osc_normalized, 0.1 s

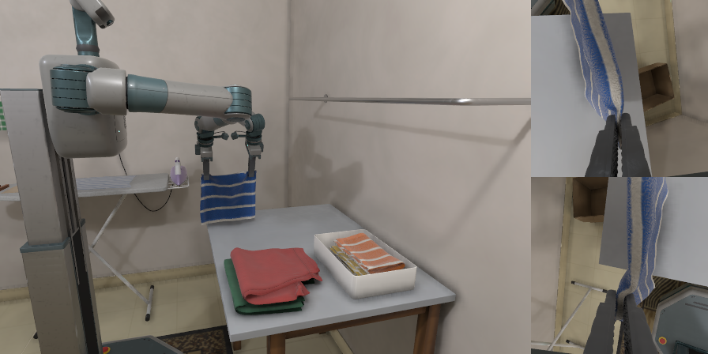R 416 259 1045, -1 37 -93, 0 -93 -37, 11. L 621 262 1045, 0 38 -93, -1 93 38, 6. Base. Camera 347 -1183 1392, 22 94 -24, 97 -23 0

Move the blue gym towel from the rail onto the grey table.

[0.000, -0.058, -0.026, 0.018, -0.009, 0.003, 0.90, 0.004, -0.059, -0.027, 0.014, 0.004, 0.000, 0.95, 0.000, 0.000, 0.000]
